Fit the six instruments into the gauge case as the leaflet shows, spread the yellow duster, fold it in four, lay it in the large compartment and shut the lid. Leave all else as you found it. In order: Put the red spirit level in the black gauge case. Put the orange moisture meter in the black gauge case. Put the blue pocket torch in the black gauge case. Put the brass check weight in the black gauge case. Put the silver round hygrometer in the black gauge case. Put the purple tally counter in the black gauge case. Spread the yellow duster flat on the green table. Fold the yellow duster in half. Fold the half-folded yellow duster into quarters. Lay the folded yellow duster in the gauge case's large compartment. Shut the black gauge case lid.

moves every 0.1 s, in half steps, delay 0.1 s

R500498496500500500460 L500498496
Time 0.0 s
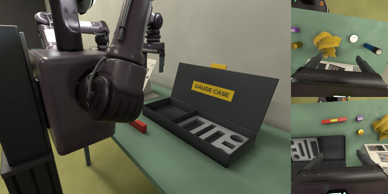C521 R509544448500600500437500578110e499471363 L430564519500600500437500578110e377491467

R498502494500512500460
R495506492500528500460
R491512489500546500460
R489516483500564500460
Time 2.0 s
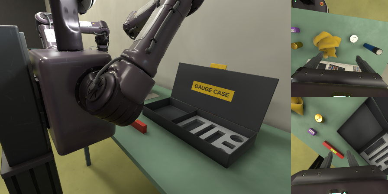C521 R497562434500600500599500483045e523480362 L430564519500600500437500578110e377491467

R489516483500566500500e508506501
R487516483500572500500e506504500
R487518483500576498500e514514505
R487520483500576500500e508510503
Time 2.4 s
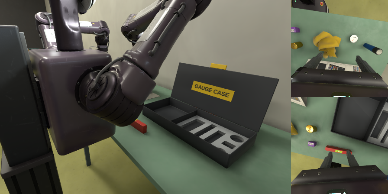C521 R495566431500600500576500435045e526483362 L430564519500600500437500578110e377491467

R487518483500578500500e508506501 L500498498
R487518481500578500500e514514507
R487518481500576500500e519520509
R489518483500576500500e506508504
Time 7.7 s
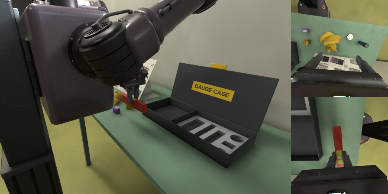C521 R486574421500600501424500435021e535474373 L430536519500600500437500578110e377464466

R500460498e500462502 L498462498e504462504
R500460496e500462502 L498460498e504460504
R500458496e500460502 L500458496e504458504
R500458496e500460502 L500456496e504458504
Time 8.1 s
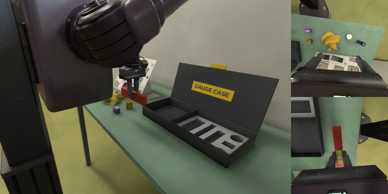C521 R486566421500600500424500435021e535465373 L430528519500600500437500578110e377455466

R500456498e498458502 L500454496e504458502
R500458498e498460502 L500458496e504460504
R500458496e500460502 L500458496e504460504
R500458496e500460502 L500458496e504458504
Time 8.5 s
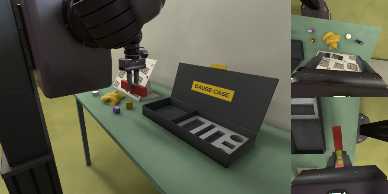C521 R486557421500600500424500435021e535456373 L430519519500600500437500578110e377446466

R500456498e498458502 L500456496e504458502
R500460498e498462502 L500460496e504460504
R500470496e500466506 L498468496e502464506
R500480496e500476506 L498480496e500474506
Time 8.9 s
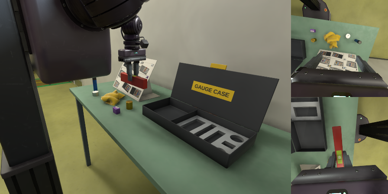C521 R486549421500600500424500435021e535447373 L430510519500600500437500578110e377438467

Re498490504 L500490496
R498496498
hold
hold
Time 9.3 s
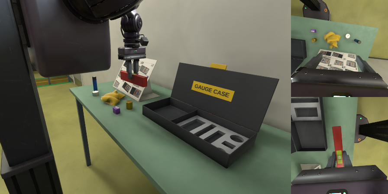C521 R486548421500600500424500435021e535446374 L430510519500600500437500578110e376436467

R500496496
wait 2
L496500498500500498500
L494502498500498496500
L490504499498496496500
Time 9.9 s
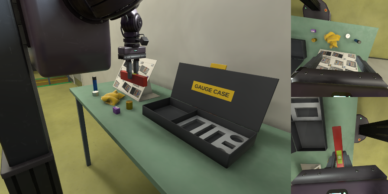C521 R486548421500600500424500435021e535446374 L430510519501600500437501578110e375437467

L486506497498496494500
L486508497495496490500
L486514497495496488500
L486518497495496488500
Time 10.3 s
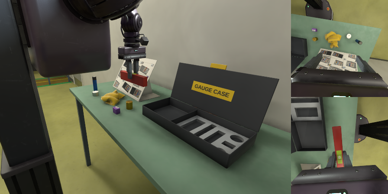C521 R486548421500600500424500435021e535446374 L427512519507600497435507576110e370441466

L486522495493496486500
L490526493491498485500
L495532492491498485500
L501536490491500483500e479546511
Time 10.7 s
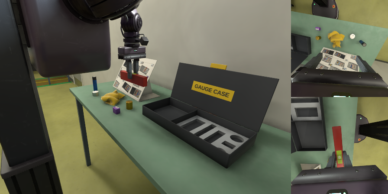C521 R486547421500600500424500435021e535446374 L424518519518598491435519573110e364449467

L507538486489502481500e479556513
L515540483489502481500e485558517
L527542480489504481500e489560519
L539542477489508481500e495564522
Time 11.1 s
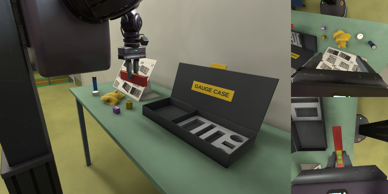C521 R486547421500600500424500435021e535446374 L427527517532593482439534572110e360461469

L546542475489512481500e504564526
L556538472489514481500e514558529
L566534470491516481500e520558531
L572528465493520480500e524556533
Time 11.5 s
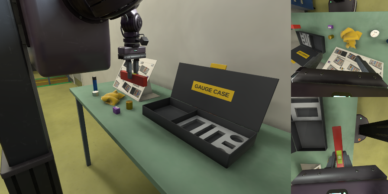C521 R486548421500600500424500435021e535446373 L438536512543586471452549573110e362474474

L578522463493522482500e536546536
L580516463495524486500e545540539
L582514461499526488500e549536539
L582508459501528490500e554528537
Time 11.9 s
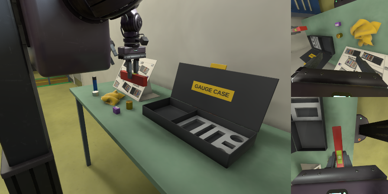C521 R486548421500600500424500435021e535446374 L456541504546579459472557577110e370483482

L578504459503530492500e561514538
L574502461508532494500e564498536
L568502464512532497500e568488532
L560502466516532499500e568480528
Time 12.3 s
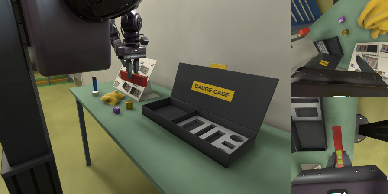C521 R486548421500600500424500435021e535446374 L473543496540578452494555584110e384483489

L552504471518532503500e572472523
L543502479520532505500e571464519
L536498492524530506500e567456514
L526496500526526506500e563450506
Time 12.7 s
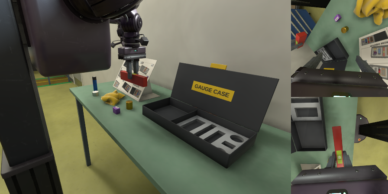C521 R486548421500600500424500435021e534446374 L484544492526585455515542589110e398475493

L519494509527524508500e556450502
L511490515527522508500e554446497
L507484522527520510500e548442491
L502480528527516510500e541446487
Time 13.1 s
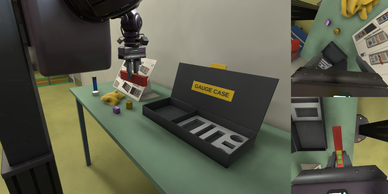C521 R486548421500600500424500435021e534446374 L487542495514594469529526592110e408464493

L500478530527514508500e535452486
L496478530525512508500e529454484
L494476530521508509500e527458484
L494476528518506507500e523464484
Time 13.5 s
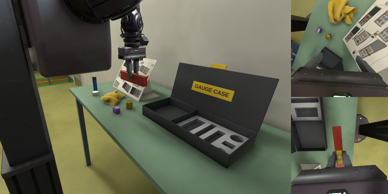C521 R486547421500600500424500435021e534446374 L487538502505599487537511592110e414453489

L494478524516506505500e519470487
L493482520514506505500e515476489
L495484514510504503500e513482491
L497488508506502502500e512490493
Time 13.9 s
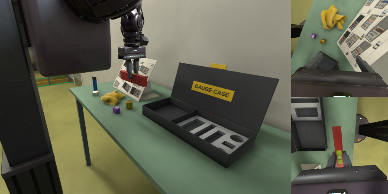C521 R486547421500600500424500435021e534446374 L486534508501600498541502591110e416448487

L498494502504500502500
hold
hold
hold
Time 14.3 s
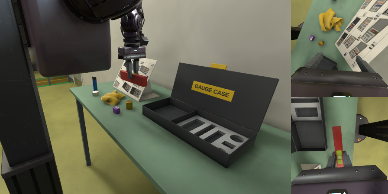C521 R486547421500600500424500435021e534446374 L486533509500600500541500591110e416447486

hold
L498496494
L497496492
hold
hold
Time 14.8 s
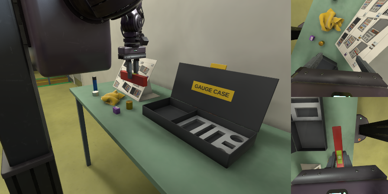C521 R486547421500600500424500435021e534446374 L486533509500600500541500591110e416447486

R521504491500516500500 L501484518508500497462
R547510485500534500500 L505468542516500495500
R573514477500548502500 L508454560524500492500
R590518472500560500500 L508448570529500490500
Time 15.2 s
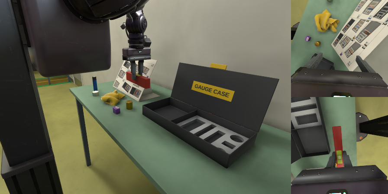C521 R495550419500600500411500454021e540449368 L487527517503599510541489590110e415445485

R600522470500568500500e544522439 L506454560526500492500
R600522470500570500500e538520437 L501468542518500495500
R596522472500566500500e534524440 L499482522510500497500
R588520472500560500500e527524446
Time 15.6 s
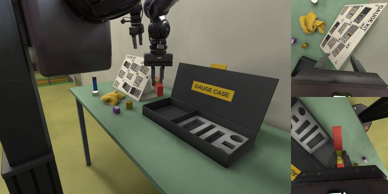C521 R517555413499600500400499503021e550454353 L488520528508597524540475588072e413443484

R571514479500548498500
R549508485500534498500
R523504490500518500500
hold
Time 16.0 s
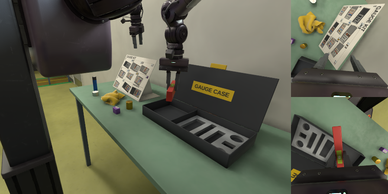C521 R529558410500600500405499530021e553457346 L488520528508597524540475588072e413443484

hold
hold
hold
hold
B501500497
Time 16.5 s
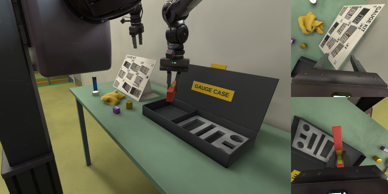C521 R529558410500600500405500530021e553457347 L488520528508597524540475588072e413443484

R500498496 B504499488
B507497475
B511496462
R506500496 B515495451
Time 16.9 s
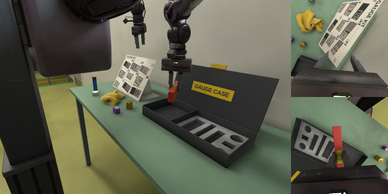C521 R533557406500600500406500535021e554457339 L497520526509597524545475586072e424443486

B518494441
B520493434
B521492428
B522492426
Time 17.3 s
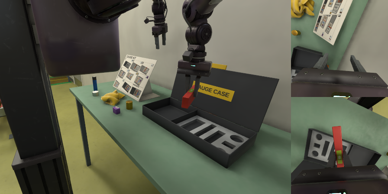C521 R547558389499600500415499552021e555457319 L535520514513597522560475576072e457443489

B522492426
B521492428
B519492433
B517493440
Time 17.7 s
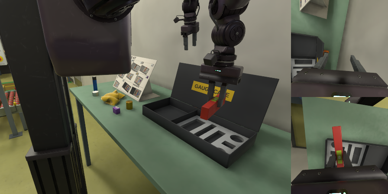C521 R560558366500600500428499570021e551457296 L575520490518597518576475561072e493443484

B515494449
B512496460
B508498472
L496498502500500498500 B504499485
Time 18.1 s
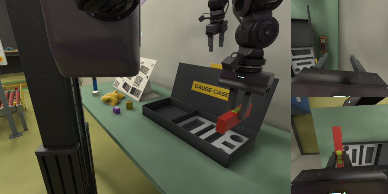C521 R565558350500600501439499579021e547457284 L598520470520597516583475549072e513443477

hold
L494498502
hold
hold
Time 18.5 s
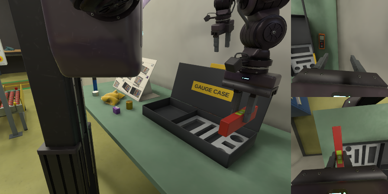C521 R564557349500600500440500580021e547457283 L599520468521597515584474548072e513444477

hold
hold
hold
hold
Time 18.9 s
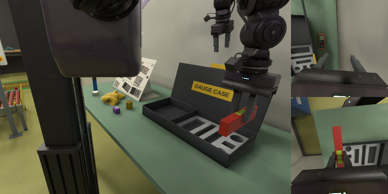C521 R565558348500600500440499580021e547457283 L600520468521597515584474548072e514444477

hold
hold
L500520498495500508500
L502546498489500515500
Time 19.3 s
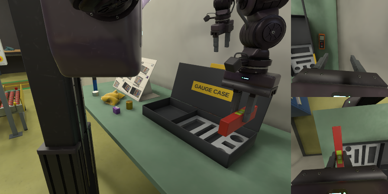C521 R565557349500600500440500580021e547457283 L600520468520597515584475548072e515444476

L502572496483502521500
L502586496481502523500
L500592498481500519500
L498588496483500513500
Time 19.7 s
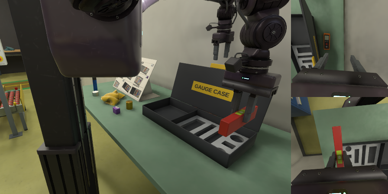C521 R565558348500600500440500580021e547457283 L601537468504600502587495549072e525453473

L496574496488500507500
L494562494492500505500e520552503
L490564493490500503500e515558509
L486578493486498503500e509566513
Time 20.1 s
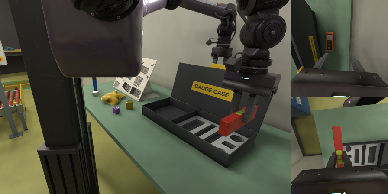C521 R565557349500600500440500580021e547457283 L600554467498600493587505549072e529464475

L477586487480498503500
L465588484476498504500
L461582480476498504500
L459572479476496504500
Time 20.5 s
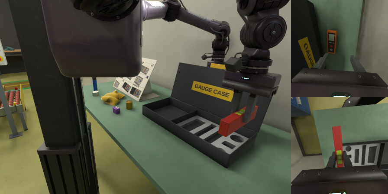C521 R565558349500600500440500580021e547457283 L595573465495597478586515549072e527477479

L465556484480496503500
L473538488486498503500
L485518491492500501500
hold
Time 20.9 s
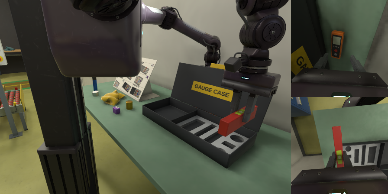C521 R565557349500600500440500580021e547457283 L589585462493593465584524548072e525483481

hold
hold
L492516495
L487534489
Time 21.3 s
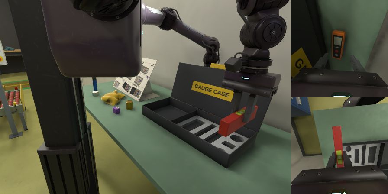C521 R565557348500600500440500580021e547457283 L588586462493593464585524547072e525483482

L483548485
L483550485
L483546487
L487538489
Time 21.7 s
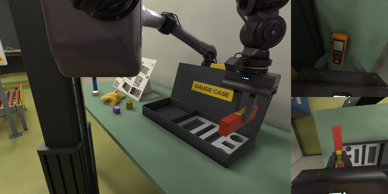C521 R565557349500600500440500580021e547457283 L585597459493593464585524547072e525489481

L489530491
L494524494502502500485
L510514503510502497500
L523506513520502495500
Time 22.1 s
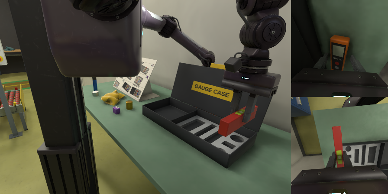C521 R565557349500600500440500580021e547457283 L585603459493594467585522547072e527492479

L531498518524502494500
L535498520526502494500
L537498520526502494500
L535498520526502494500
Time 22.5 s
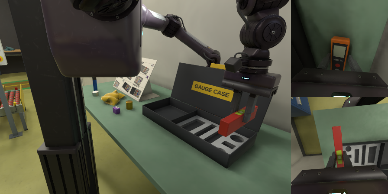C521 R565557348500600500440500580021e547457283 L593603463497599485587510549057e532491474

L531498518526502494500
L527498514522502495460
L514498507514502497460
L502498502504500500460
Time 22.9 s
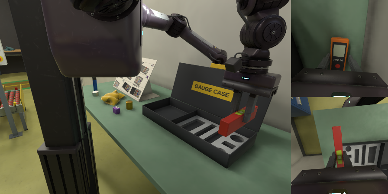C521 R565558348500600500440500580021e547457283 L599603466500600500588500548054e536491469

L498498500500500500460
L496498498500500500490
L496498498500500498490
L496498498500500500490
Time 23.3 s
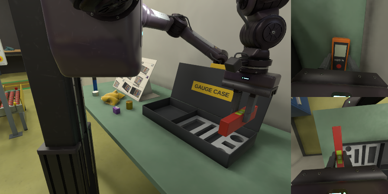C521 R565557349500600500440500580021e547457283 L599603467500600500587500549050e536491469

L498498498500500500500
hold
hold
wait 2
L498472500
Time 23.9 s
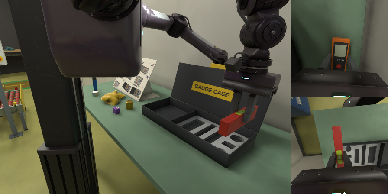C521 R565557349500600500440500580021e547457283 L599603467500600500587500549050e536491469

L500442502
L502410504
L504388504
L504376506
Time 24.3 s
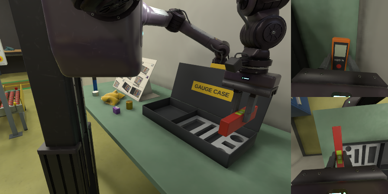C521 R565557349500600500440500580021e547457283 L600586468501600500588499548050e533482474

L504374506
L502372506502504498500
L500372504504506496500e488438501
L498372502506508496500
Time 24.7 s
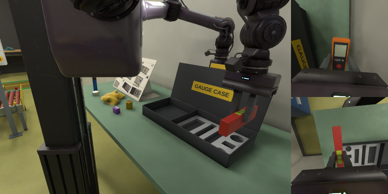C521 R565558349500600500440500580021e547457283 L602559469502600501589497546050e528469477

L496370502508510494500
L494372500508510494500e479436491
L490374497508512494500e479424483
L474382476508520494500e469424486
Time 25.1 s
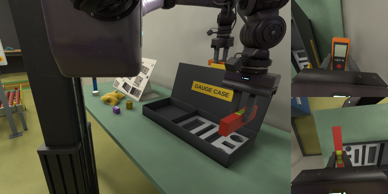C521 R565557349500600500440500580021e547457283 L601531470508599506592490538050e522454477

L455400455506530496500e459432491
L434434432506536500500e454448499
L418464415506542502500e458460501
L414486407506544504500e466472502
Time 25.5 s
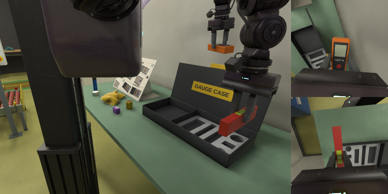C521 R565557348500600500440500580021e547457283 L588516456512599509598487512050e511442478

L414498407504544506500e478484501
L418514405502546506500e488494503
L422532409502548506500
L435562420501548508500
